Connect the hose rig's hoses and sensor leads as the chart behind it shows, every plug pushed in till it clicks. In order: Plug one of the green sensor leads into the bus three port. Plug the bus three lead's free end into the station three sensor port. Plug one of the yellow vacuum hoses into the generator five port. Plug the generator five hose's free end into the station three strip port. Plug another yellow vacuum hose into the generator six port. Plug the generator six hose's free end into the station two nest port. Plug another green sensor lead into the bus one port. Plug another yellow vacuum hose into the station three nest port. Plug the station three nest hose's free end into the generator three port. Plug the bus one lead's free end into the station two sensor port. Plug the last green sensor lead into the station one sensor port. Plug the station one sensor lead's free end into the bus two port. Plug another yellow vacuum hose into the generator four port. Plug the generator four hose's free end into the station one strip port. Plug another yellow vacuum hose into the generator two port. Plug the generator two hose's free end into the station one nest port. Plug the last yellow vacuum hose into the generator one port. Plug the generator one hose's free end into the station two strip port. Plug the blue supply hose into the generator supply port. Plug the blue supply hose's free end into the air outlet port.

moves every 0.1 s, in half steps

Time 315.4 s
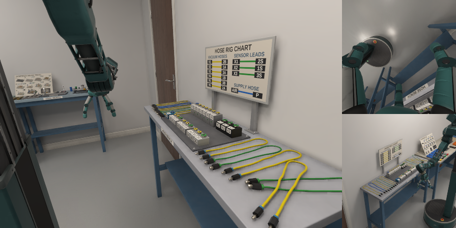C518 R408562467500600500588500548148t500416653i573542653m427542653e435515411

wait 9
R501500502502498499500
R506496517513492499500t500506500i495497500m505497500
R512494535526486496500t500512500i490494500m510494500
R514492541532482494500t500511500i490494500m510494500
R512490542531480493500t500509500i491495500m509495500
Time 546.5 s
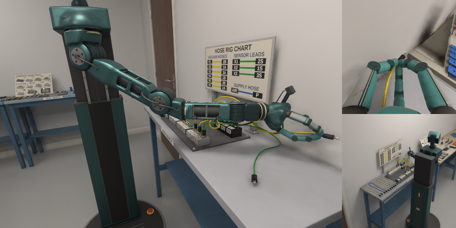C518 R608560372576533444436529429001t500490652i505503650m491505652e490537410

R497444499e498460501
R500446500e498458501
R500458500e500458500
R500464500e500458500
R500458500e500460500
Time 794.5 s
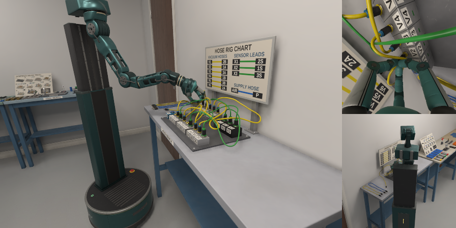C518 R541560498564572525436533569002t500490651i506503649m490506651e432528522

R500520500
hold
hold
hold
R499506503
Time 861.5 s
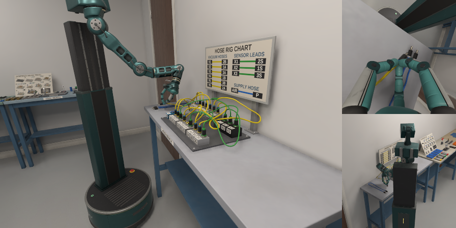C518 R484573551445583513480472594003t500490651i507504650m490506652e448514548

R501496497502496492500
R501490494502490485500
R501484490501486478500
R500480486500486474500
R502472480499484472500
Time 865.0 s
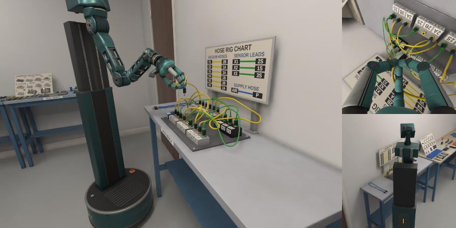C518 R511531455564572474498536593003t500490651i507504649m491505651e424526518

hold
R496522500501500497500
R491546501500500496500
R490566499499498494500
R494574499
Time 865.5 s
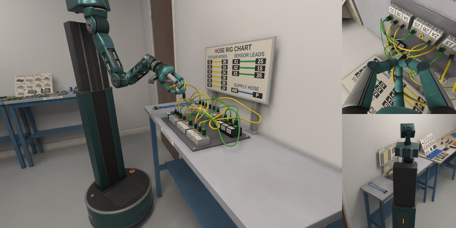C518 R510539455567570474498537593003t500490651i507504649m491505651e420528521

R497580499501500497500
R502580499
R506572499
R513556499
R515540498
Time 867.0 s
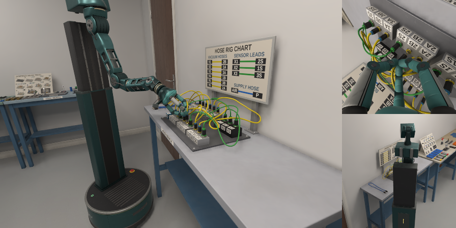C518 R513565454569568475498536593003t500490651i507504649m491505651e419528522

R500508500
R500510500
R498512501
R498514501
R498518501
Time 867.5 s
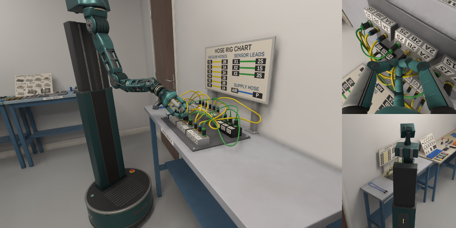C518 R513566454569568475498536593002t500490651i507504649m491505651e419528522

R498522501
R498524501
R500524500
hold
Rt500503499
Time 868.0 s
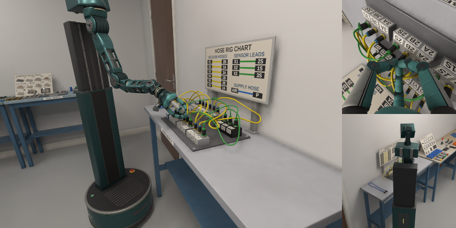C518 R514568454570567475499537593001t500490651i505503648m490506651e419528521

hold
hold
hold
R497506499
R497496499501498506500
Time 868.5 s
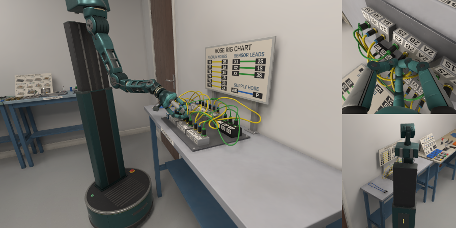C518 R513568454569568475498536593002t500490651i506503649m491505651e419528521

R499494498503494517500t500501499i502501501m503498498
R501494497504488528500t500497500i505503502m499500500
R502492496505486535500t500495501i506504503m496502501
R505492497506484536500t500495502
R508492497506484536500t500497501i503502502m497502501
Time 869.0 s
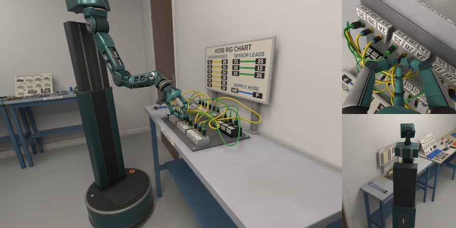C518 R514567454550585485479529593012t500485652i512507652m488507652e425525517

R511492498506484536500m497501501
R512494500506484536500
R513492499506486536500
R512492497506486536500
R511492498508486535500t500503500i497498500m501499501
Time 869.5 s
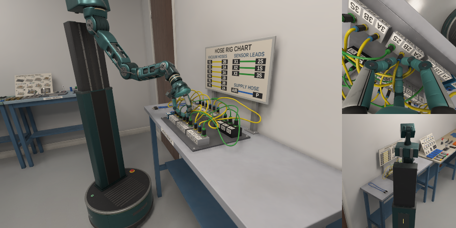C518 R515565454521598496459512590014t500485652i513507653m487508652e439514509

R508496497508486535500t500504498i495497497m504498498
R508498497506486532500t500515493i481489488m518489489
R504498500503492520500t500501500i499499500m501499500
R500500500500496507500t500510495i489494493m513492492
Rt500521488i477487482m526485480
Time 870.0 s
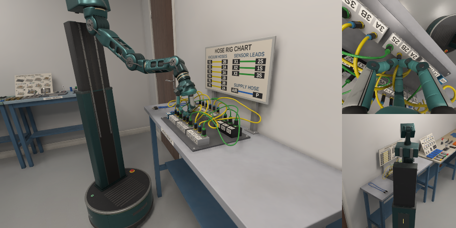C518 R516565453502600500450501587002t500489651i506503650m491505651e450502503

R498504501500500500500t500526483i472484475m531482473
R498506501t500524485i474485478m529484476
R500510500t500522486i476486480m525485479
R498516501t500520488i477487482m524486481
R498522501i478487483m523487482
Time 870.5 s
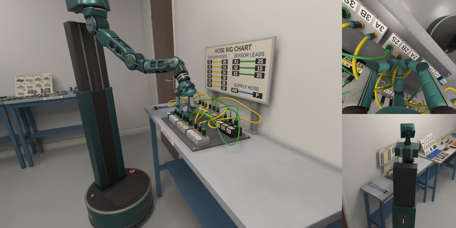C518 R516566453503600500450501587000t500490651i505503649m493504650e450502503

R497528502t500519488
R494534501t500519489i479488484m522487483
R494538501
R494538501i479488484
R492538503t500520488i478487483m523486481
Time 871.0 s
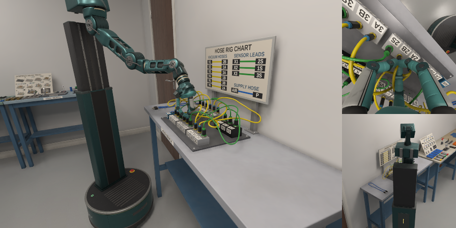C518 R516568453503600499450502587000t500490651i505503649m493504650e451501503

R492530503t500521487i477487482m524486480
hold
Rm525486480
Ri476486481
Rt500522487m525485479
R493526504
R497512502
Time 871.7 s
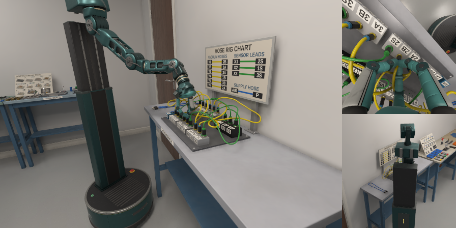C518 R516568453504600499450502587000t500490651i505503649m493504650e450502503

R501498502t500521487
R503496501t500515491i483490487m518490486
R500496500t500503498i498499498m504498497
R492486503t500494502i508505503m493504502
R485476502t500493502i510506503m492505502
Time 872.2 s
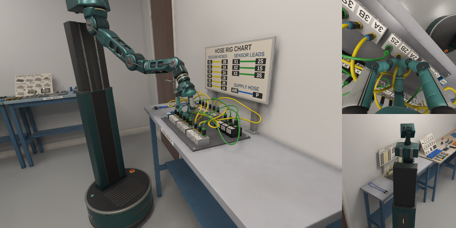C518 R515566454502600501451501587004t500487651i507504649m490506651e450503503

R478462499500500496500t500494501i510506503m493504501
R474452500501500490500t500497500i505503501m494503501
R468442498500500486500t500499500i501501501
R467434500500500481500t500501500m500500501
R467430500500500481500m502499500
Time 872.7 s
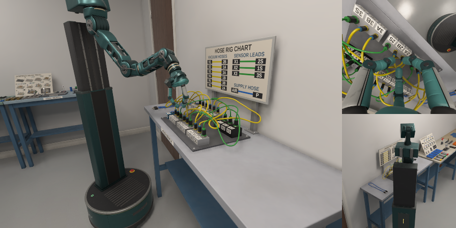C518 R509554453511599500451505587021t500482652i516509653m483510653e440512506

R469434500501500483500
R481458500501498490500
hold
hold
hold
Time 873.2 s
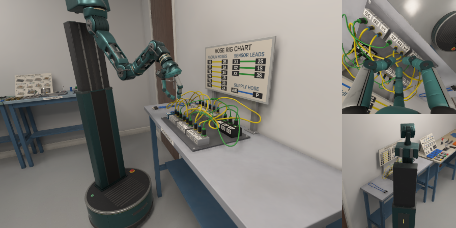C518 R504543454521598500451510586019t500483652i515509653m485509653e436515506

hold
hold
R495498529499500503500
R489498561498498508500
R485500585497494514500
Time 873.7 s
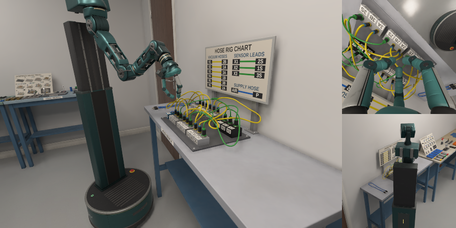C518 R503543459518598500450510586018t500483652i515509653m485509653e436517509

R482500596497494518500
R479502603497492521500
R480502604498492523500
R480500604497492525500
R478500605496490528500
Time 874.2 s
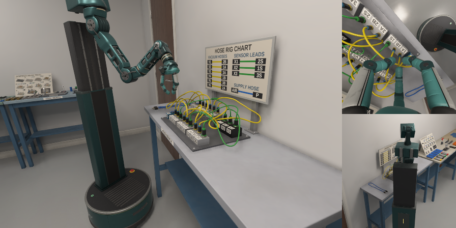C518 R498543484502600497444504583018t500483652i515509653m485509653e436521522

R480504607496490528500
R480508607496490528500
R481512606496490528500
R480518604496490528500
R480522604494486520500
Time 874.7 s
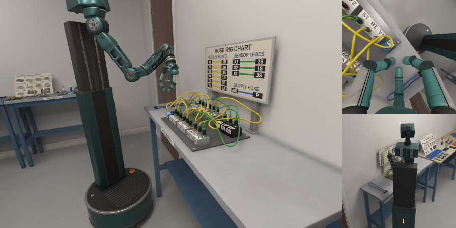C518 R492545514476597491436491577018t500483652i515509653m485509653e438521536

R477528604490480514500
R476534602490478511500
R478536601494480509500
R480538600496482509500
R480540597500484512500
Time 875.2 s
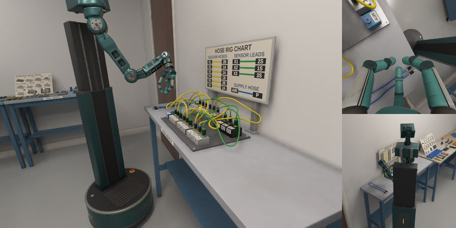C518 R486554542469592478425490565018t500483652i515509653m485509653e432524549

R481544594501486513500
R482546592502490515500
R486548579503500520500
R490548563502510522500
R496538538499514522500
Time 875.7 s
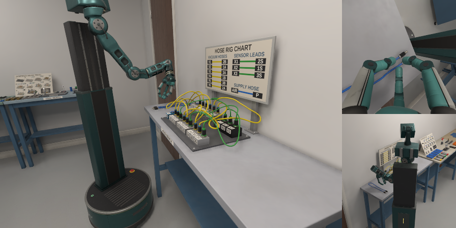C518 R481566564455586477425477562018t500483652i515509653m485509653e435520559

R497528518497514521500
R500526504496512517500
R500526500498508508500
R500516500499504503500
R498506501
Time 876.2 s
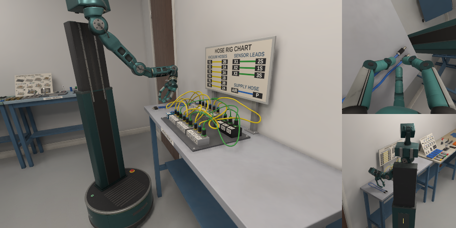C518 R480573566442579479434470569018t500483652i515509653m485509653e443514562

hold
hold
R489514497500498500500
R477530493500494500500
R469538491500492500500
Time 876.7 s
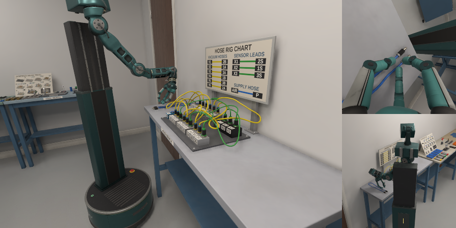C518 R478576566442579479433469568018t500483652i515509653m485509653e440516561

R467540492500494500500
R475540494500496500500
R485536495
R493530497
R497522499
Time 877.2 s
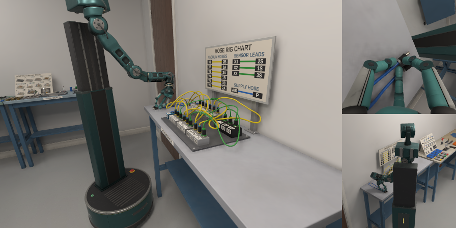C518 R473585564443579476431470565015t500486651i515509653m487508652e436519560

R497522499t500502502i495497500m502499501
Ri497498499
R496520498t500501502i499499499m501499501
Rt500498501i496498498m499500500
Rt500503498i489494495m505497497
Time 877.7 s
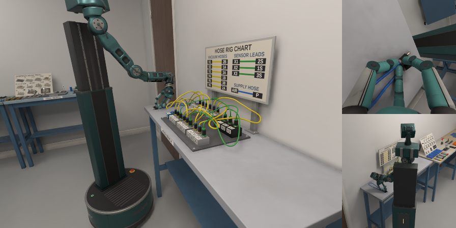C518 R473585565443579476430470565011t500489651i516509653m489506651e437519561

Rt500503499
R494514499
R493504497
R493496497
R496486498
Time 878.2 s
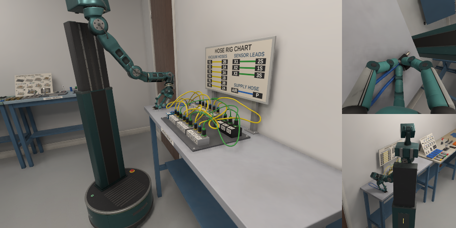C518 R473584564443579477431469565009t500489652i513507652m489506651e436520560

R497476499
R497468499
R499460498
R500454500m506497497
R500464500
